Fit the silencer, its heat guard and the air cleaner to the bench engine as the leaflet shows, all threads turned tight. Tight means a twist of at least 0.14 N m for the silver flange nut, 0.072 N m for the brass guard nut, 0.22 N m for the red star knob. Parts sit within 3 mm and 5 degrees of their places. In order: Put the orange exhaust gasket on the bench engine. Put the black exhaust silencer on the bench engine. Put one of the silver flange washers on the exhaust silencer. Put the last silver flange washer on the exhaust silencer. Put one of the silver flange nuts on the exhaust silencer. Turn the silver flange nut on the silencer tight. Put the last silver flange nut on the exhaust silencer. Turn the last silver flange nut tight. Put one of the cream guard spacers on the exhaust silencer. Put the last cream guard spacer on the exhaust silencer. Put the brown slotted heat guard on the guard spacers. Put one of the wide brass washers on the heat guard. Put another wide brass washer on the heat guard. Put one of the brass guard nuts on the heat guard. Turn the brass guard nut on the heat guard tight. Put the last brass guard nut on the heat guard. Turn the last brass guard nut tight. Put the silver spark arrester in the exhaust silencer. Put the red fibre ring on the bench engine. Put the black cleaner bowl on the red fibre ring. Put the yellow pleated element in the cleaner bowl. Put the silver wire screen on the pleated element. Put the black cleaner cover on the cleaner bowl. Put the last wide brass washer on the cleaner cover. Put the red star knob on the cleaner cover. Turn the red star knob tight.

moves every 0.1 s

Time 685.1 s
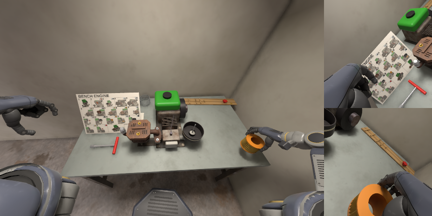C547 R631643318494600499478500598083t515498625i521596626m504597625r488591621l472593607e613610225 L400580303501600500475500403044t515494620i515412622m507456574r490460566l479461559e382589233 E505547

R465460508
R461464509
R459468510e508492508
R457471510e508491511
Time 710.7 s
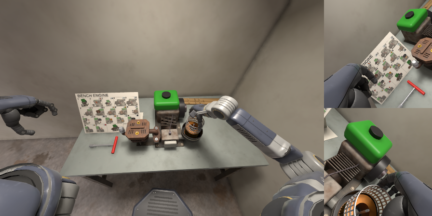C547 R549627341501600497478503597094t515486623i522594625m505596626r487591621l472589609e615596270 L400579303501600500475500403044t515494620i515412622m507456574r490460566l479461559e382589233 E505547

R501504499
hold
hold
Rt501511503i499492501m499497500r501499500
hold
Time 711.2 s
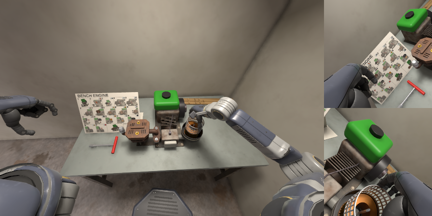C547 R550628341501600498478503597094t515486623i522594625m505596626r487591621l472589609e615597269 L400579303501600500475500403044t515494620i515412622m507456574r490460566l479461559e382589233 E505547

hold
R500501498501500499500
R500502498
R500503499
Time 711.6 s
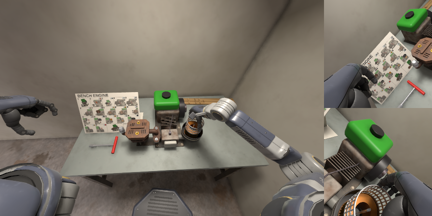C547 R549629341502600498478502597094t516487623i521595625m504596626r487591621l472589609e615597269 L400579303501600500475500403044t515494620i515412622m507456574r490460566l479461559e382589233 E505547

R500504499
R500505499
R501508499
R501512499
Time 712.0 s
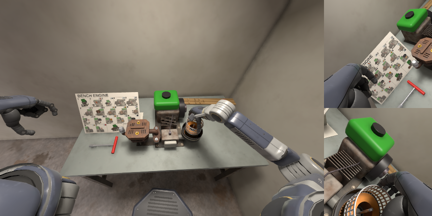C547 R549632341502600498478502597094t516487623i521595625m504596626r487591621l472589609e614599268 L400579303501600500475500403044t515494620i515412622m507456574r490460566l479461559e382589233 E505547

R500516499
R500519499
R501518499e499507494
R501516499e499505495
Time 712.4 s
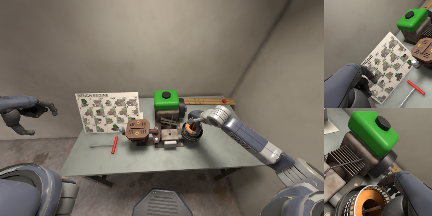C547 R549639341502600498478502597094t516487623i521595625m504596626r487591621l472589609e613602265 L400579303501600500475500403044t515494620i515412622m507456574r490460566l479461559e382589233 E505547

R501513499e498505496
R500511499e498505497
R500509499
R501507499t499508503i499494501
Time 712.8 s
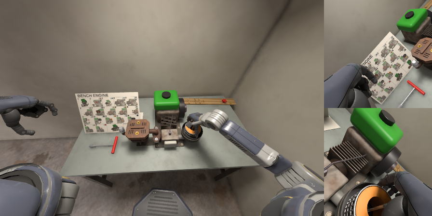C547 R549645341502600498478502597094t516487623i521595625m504596626r487591621l472589609e612604264 L400579303501600500475500403044t515494620i515412622m507456574r490460566l479461559e382589233 E505547

R501503499t500503501i500498500m500499500
Rt500499500i500501500m500501500r500501500l500501500
Rt500498499i500502500m500502500r500503500
Rt500497498i500504500m500504500r500504500
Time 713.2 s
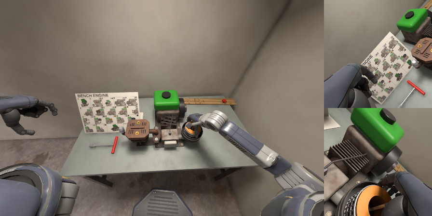C547 R549646341502600498478502597096t516484622i521596625m504597626r487592621l472590609e612605263 L400579303501600500475500403044t515494620i515412622m507456574r490460566l479461559e382589233 E505547

Rt500496497i500504500m500505500r500505500l500504499
Rt500495496i500512497m500511498r500512500l500512495
Rt501498499r500512499l500514493
Rt500502501m500507498r500511498
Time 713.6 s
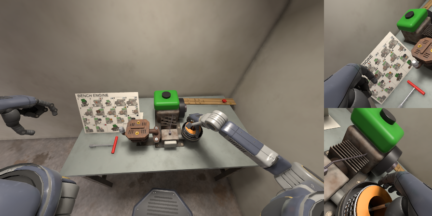C547 R549646341502600498478502597096t516481619i521605624m504605625r487601622l472598606e612605263 L400579303501600500475500403044t515494620i515412622m507456574r490460566l479461559e382589233 E505547

Rt500504502r500506499l500506496
Rt500504502l500504498
hold
Rt500501501
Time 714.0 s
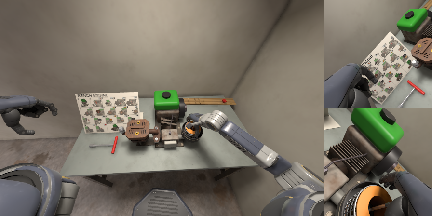C547 R549646341502600498478502597096t516485621i521609622m504609624r487610620l472607600e612605263 L400579303501600500475500403044t515494620i515412622m507456574r490460566l479461559e382589233 E505547

R501498499
R500487499t499500500
R499474499500499500500
R493463499500495501500e505481516
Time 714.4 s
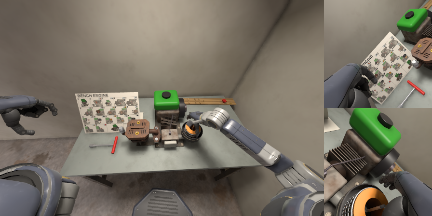C547 R549640341502600498477502597096t515485622i521609622m504609624r487610620l472607600e613603265 L400579303501600500475500403044t515494620i515412622m507456574r490460566l479461559e382589233 E505547

R486457500500491501500e504476522
R477459502500488500500e498476528
R469464502500486500500e492478531
R463469503500485501500e487480532
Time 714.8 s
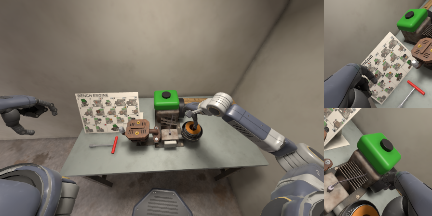C547 R541624342502600499463502593096t515485622i521609622m504609624r487610620l472607600e612592277 L400579303501600500475500403044t515494620i515412622m507456574r490460566l479461559e382589233 E505547

R459474503501485501500e484483531
R457478503501485501500
R456482503500484501500
R454486504500485501500
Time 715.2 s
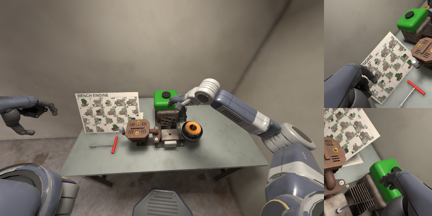C547 R520612344501600499440501580096t515485622i521609622m504609624r487610620l472607600e603585291 L400579303501600500475500403044t515494620i515412622m507456574r490460566l479461559e382589233 E505547

R453489504501486501500e469488527
R453493504501486501500e468489524
R456497503500488501500e468494520
R464504502500491501500e472501514
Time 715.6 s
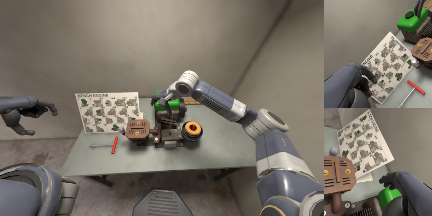C547 R499610346500600499424501565096t515485622i521609622m504609624r487610620l472607600e589581302 L400580303501600500475500403044t515494620i515412622m507456574r490460566l479461559e382589233 E505547

R474509502501494501500e481503508
R487508501501497501500
R497502499
R502499499500500500500
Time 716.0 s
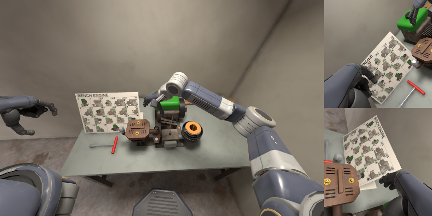C547 R491612347500600500421500561096t515485622i521609622m504609624r487610620l472607600e583582304 L400579303501600500475500403044t515494620i515412622m507456574r490460566l479461559e382589233 E505547

R502499499
hold
hold
B502501504
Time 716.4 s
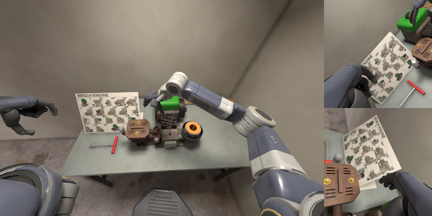C547 R492612347500600500421500561096t515485622i521609622m504609624r487610620l472607600e583582304 L400579303501600500475500403044t515494620i515412622m507456574r490460566l479461559e382589233 E505547

B505502512
B509503521
B512504529
B515505536
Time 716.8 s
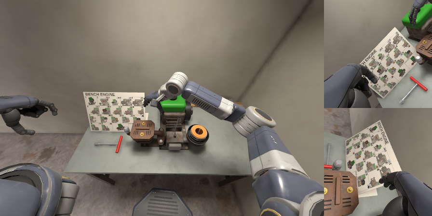C547 R491612347500600500421500561096t515485622i521609622m504609624r487610620l472607600e584582302 L400579303501600500475500403044t515494620i515412622m507456574r490460566l479461559e382589234 E505547

B518507543
B520508551
B523509557
B525510563
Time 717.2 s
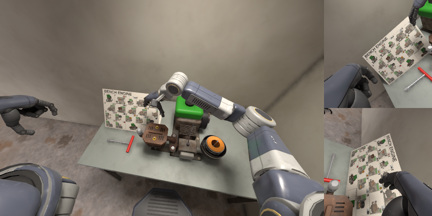C547 R491612347500600500421500561096t515485622i521609622m504609624r487610620l472607600e583582304 L400579303501600500475500403044t515494620i515412622m507456574r490460566l479461559e382589233 E505547

B527511568
B529511572
B531512575
B531513577
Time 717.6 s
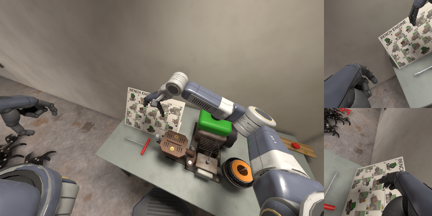C547 R491612347500600499421500561096t515485622i521609622m504609624r487610620l472607600e585582300 L400579303501600500475500403044t515494620i515412622m507456574r490460566l479461559e382589235 E505547

B532514579
B532513581
B532513581
B532513579
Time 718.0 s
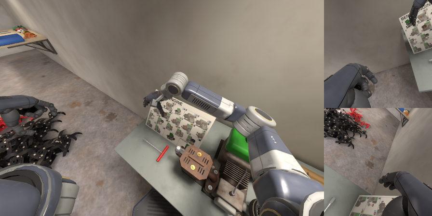C547 R491612347500600499421500561096t515485622i521609622m504609624r487610620l472607600e583582304 L400579303501600499475500403044t515494620i515412622m507456574r490460566l479461559e382589233 E505547

R501499498 B531513577
B530513575
B528512571
B527511567
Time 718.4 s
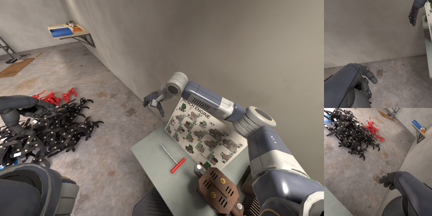C547 R491612346500600499421500561096t515485622i521609622m504609624r487610620l472607600e586582300 L400579303501600499475500403044t515494620i515412622m507456574r490460566l479461559e383589234 E505547

B525509562
B523508556
B520508549
B517507542
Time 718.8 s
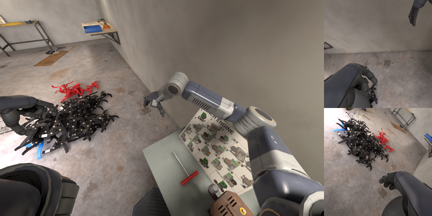C547 R491612346500600499421500561096t515485622i521609622m504609624r487610620l472607600e585582301 L400579303501600500475500403044t515494620i515412622m507456574r490460566l479461559e382589233 E505547

B514505535
B511504528
B508503519
B504501510
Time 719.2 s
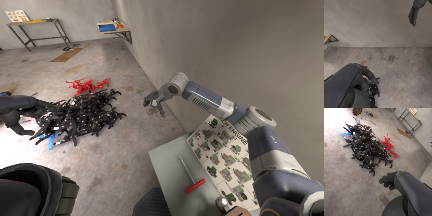C547 R492612346500600499421500561096t515485622i521609622m504609624r487610620l472607600e583582304 L400579303501600500475500403044t515494620i515412622m507456574r490460566l479461559e382589233 E505547

hold
hold
hold
hold
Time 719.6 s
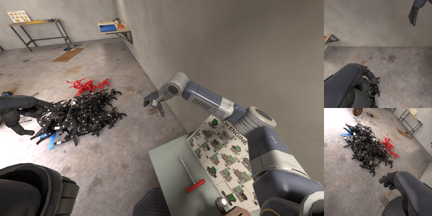C547 R492612347500600500421500561096t515485622i521609622m504609624r487610620l472607600e583582304 L400579303501600500475500403044t515494620i515412622m507456574r490460566l479461559e382589233 E505547

hold
E495500
E478500
E449500
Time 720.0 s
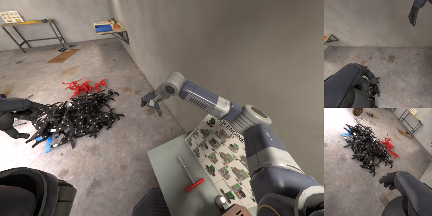C547 R488612346500600499419500559096t515485622i521609622m504609624r487610620l472607600e581582306 L398579300501600499477500403044t515494620i515412622m507456574r490460566l479461559e382589230 E503547

E416500
E386500
E365500
E356500
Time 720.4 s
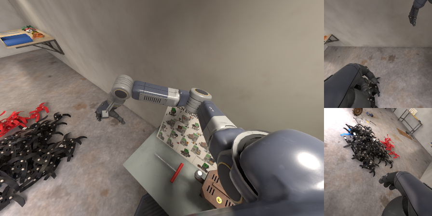C547 R432612324500600500401500511096t515485622i521609622m504609624r487610620l472607600e532582335 L376579239501600500529500404044t515494620i515412622m507456574r490460566l479461559e398589169 E473547

E359500
E373500
E398500
L502499500 E431500
